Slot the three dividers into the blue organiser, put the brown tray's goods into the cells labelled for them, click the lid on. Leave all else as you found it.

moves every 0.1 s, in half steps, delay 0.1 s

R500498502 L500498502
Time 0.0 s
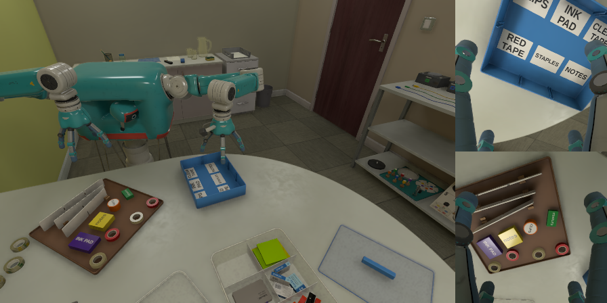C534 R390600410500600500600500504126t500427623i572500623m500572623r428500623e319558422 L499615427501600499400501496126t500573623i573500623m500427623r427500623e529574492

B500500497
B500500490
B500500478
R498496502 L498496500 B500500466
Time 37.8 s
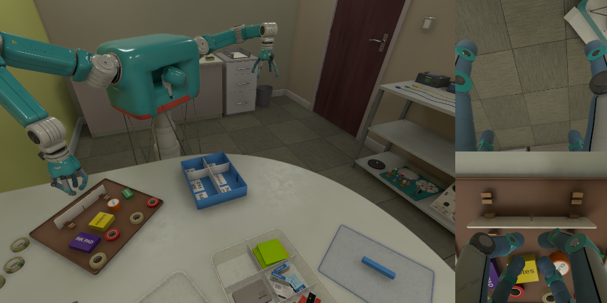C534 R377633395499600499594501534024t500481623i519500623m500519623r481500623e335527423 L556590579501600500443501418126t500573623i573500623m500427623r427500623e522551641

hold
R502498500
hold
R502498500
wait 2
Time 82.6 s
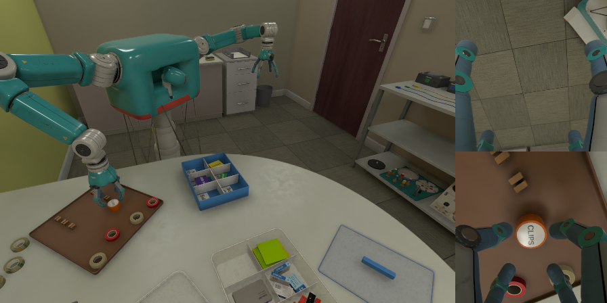C534 R403646396500600500598500479054t500466623i533500623m500534623r466500623e352544405 L556590578501600500443501418126t500573623i573500623m500427623r427500623e522551641

R500528502t500505500i495500500m500494500e520510488
R500518500t500505500i495500500r506500500
R500508500t500505500i495500500m500494500r506500500
Rt500505500i495500500m500494500r506500500
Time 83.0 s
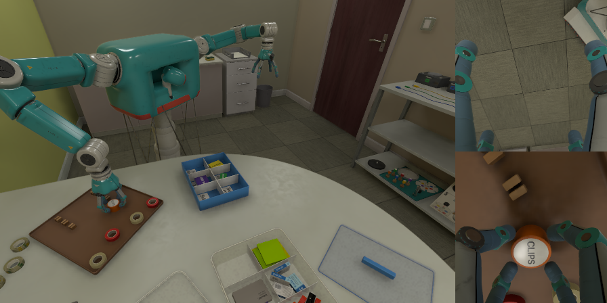C534 R404652396500600500598500479044t500471623i529500623m500529623r471500623e355546403 L556590579501600500443501418126t500573623i573500623m500427623r427500623e522551641

Rt500505500i495500500m500494500r506500500
Rt500505500i495500500m500494500r506500500
Rt500502499i497500499m500496499r504500499
R500490500t500505497i492500496m500491496r508500496
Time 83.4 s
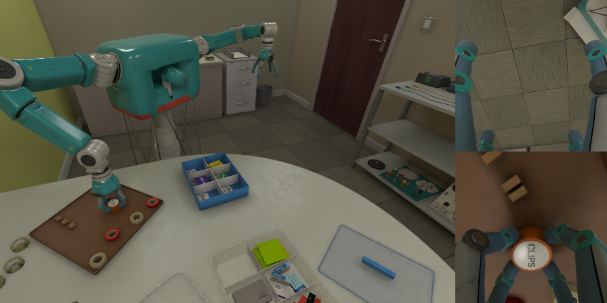C534 R403653396500600500598500479037t500475624i526500624m500525624r475500624e355546403 L556590579501600500443501418126t500573623i573500623m500427623r427500623e522551641

R500480500t500509496i487500494m500486494r513500494
R504462501t500510496i486500494m500486494r514500494
R511444502
R531424505500504500500
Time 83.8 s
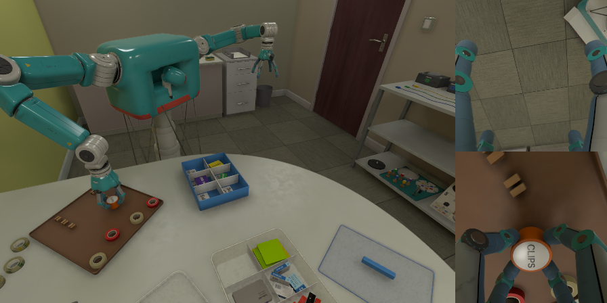C534 R405645396500600500598500479035t500475623i525500623m500524623r476500623e352543405 L556590578501600500443501418126t500573623i573500623m500427623r427500623e522551641

R558416508500506500500
R590432512500506502500
R614456514500506502500
R629480515500506500500
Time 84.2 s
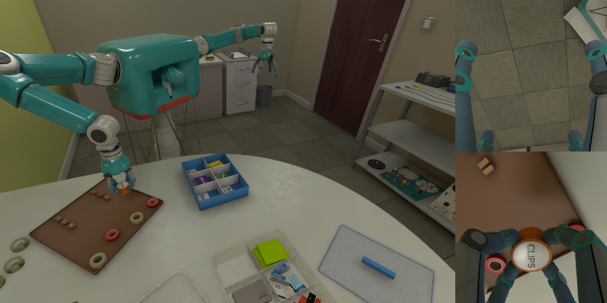C534 R422631398499600500597500474035t500475623i525500623m500524623r476500623e360542402 L556590579501600500443501418126t500573623i573500623m500427623r427500623e522551641

R631492517500508500500e618520467
R629498519500508500500e622520476
R631498517500506498500e624518488
R631500517500506498500
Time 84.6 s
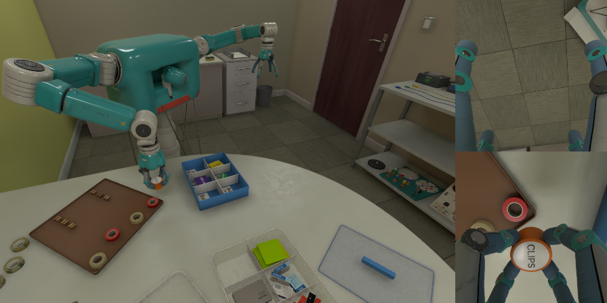C534 R451631402500600500595500469035t500475623i525500623m500524623r476500623e386546396 L556590578501600500443501418126t500573623i573500623m500427623r427500623e522551641

R629500517500506500500
R628504520500506500500
R619508517500506498500
R592510512
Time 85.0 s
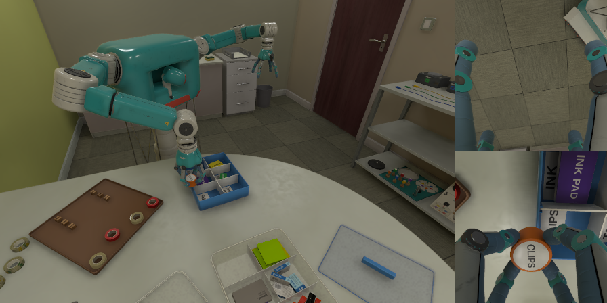C534 R478632406499600500594501465035t500475623i525500623m500524623r476500623e411552400 L556590578501600500443501418126t500573623i573500623m500427623r427500623e522551641

R561506509500504498500
R527502505
hold
hold
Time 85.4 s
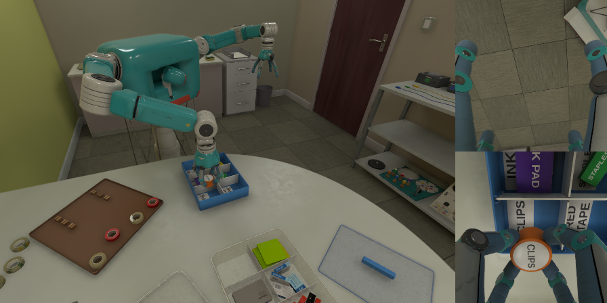C534 R487633407500600500593500463035t500475623i525500623m500524623r476500623e419555403 L556590579501600500443501418126t500573623i573500623m500427623r427500623e522551641

hold
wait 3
R498496498
hold
hold
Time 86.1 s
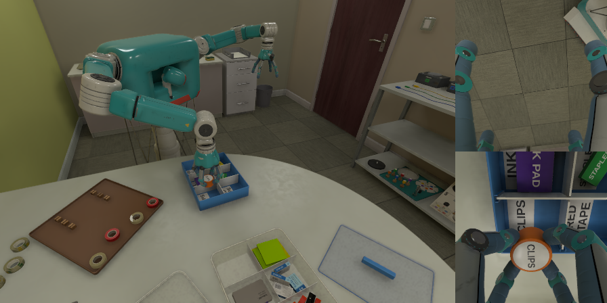C534 R487633407500600500593500463035t500475623i525500623m500524623r476500623e419555402 L556590578501600500443501418126t500573623i573500623m500427623r427500623e522551641

hold
R499516504497500494500
R497532507494502489500
R495542505494502491500
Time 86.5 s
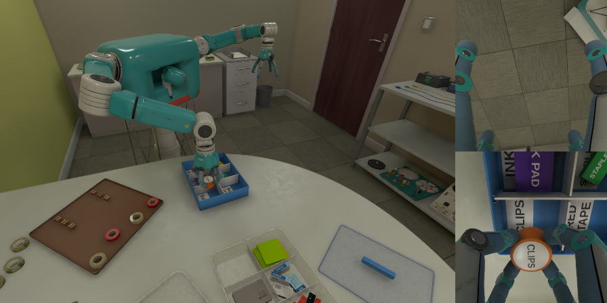C534 R487637407504600498593496463035t500475623i525500623m500524623r476500623e417557402 L556590578501600500443501418126t500573623i573500623m500427623r427500623e522551641

R496544503497502494500e504520501
R498544502i487499496r513499495e505520503
R500540502500500498500e509522504
R498532502
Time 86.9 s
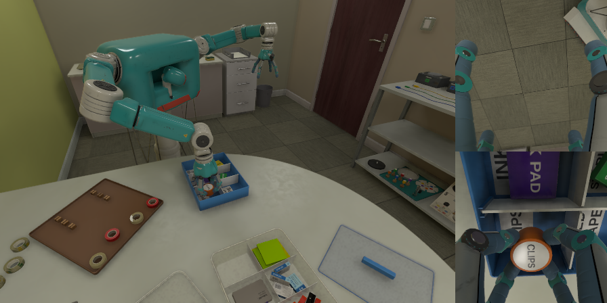C534 R486646407506600497592493462035t500475623i525500623m500524623r476500623e418560402 L556590578501600500443501418126t500573623i573500623m500427623r427500623e522551641

R498522500t500507498i490499497m500489496r510499496
R498516500t500502499i497500499m500496499r504500499
R500514500t500499500i501500500m500501500r499500500
Rt500498500i502500500m500502500r498500500
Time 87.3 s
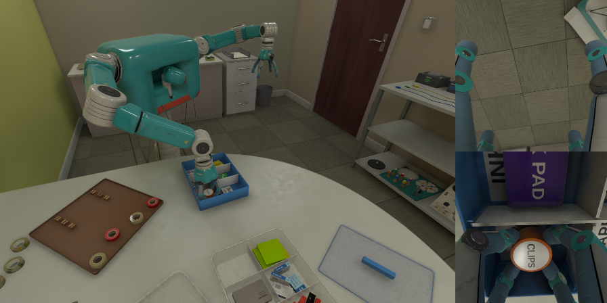C534 R486652407507600497592493462037t500474623i526500623m500525624r475500623e419564403 L556590578501600500443501418126t500573623i573500623m500427623r427500623e522551641

Rt500497500i503500500m500503500r497500500
R498496502t500497500m500503500r497500500
Rm500503500r497500500
Rm500503500r497500500
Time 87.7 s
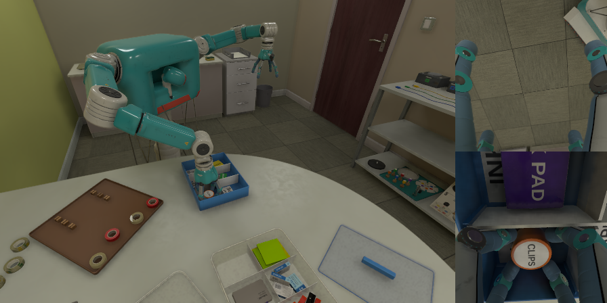C534 R486652407507600497592493462043t500471623i528500623m500527624r473500623e419564403 L556590578501600500443501418126t500573623i573500623m500427623r427500623e522551641

Ri501500500
R498494500
R498480500
R498460500
R493444495500498500500
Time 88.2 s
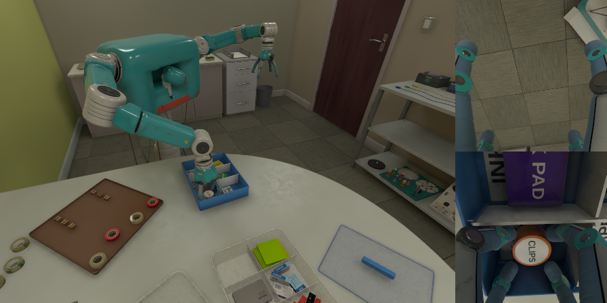C534 R486648407507600497592492462046t500471623i529500623m500530624r470500623e418562402 L556590578501600500443501418126t500573623i573500623m500427623r427500623e522551641

R483434487500492500500t500504500i495500500m500495500r505500500
R462428468500484502500t500505500i494500500m500494500
R443428451499478504500t500505500m500494500r505500500e438452481 Le500500500
R424450437499476504500t500505500i494500500m500494500r506500500e425464481
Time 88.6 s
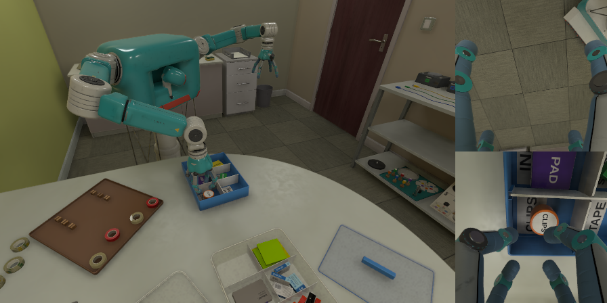C534 R479634401506600497596493472037t500475623i525500623m500525624r474500623e409553399 L556590578501600500443501418126t500573623i573500623m500427623r427500623e522551641

R412474426501476504500t500505500m500495500r505500500e416478483
R404490420501476504500t500503499i494500498m500494498r506500498e414488487
R404496420500474502500t500502500i498500500m500498500r503500500e421492492
R405500422501474504500m500499500r501500500e426494497
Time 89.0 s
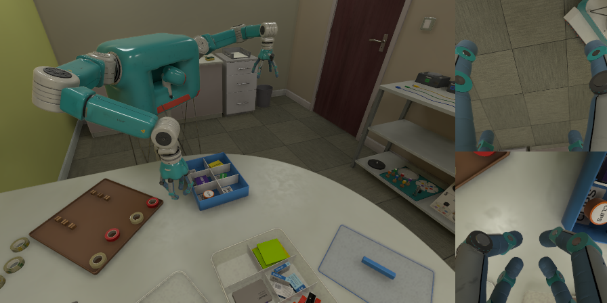C534 R462631386504600498599495488028t500479623i520500623m500520623r480500623e395550396 L556590578501600500443501418126t500573623i573500623m500427623r427500623e522550641

R407496421499476504500e435490501
R405498422499476504500
R407498421500476502500
R406502419500474502500
